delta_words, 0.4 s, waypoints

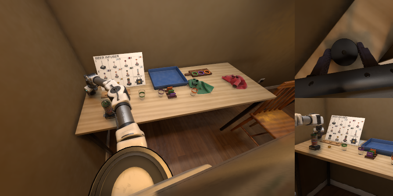R -498 629 623, -46 86 24, 47 0 88, 59. Camera 661, 0 75 66, 100 0 0

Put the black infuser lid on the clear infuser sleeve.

R right 69 up 89 near 51 ccw 17 close 3
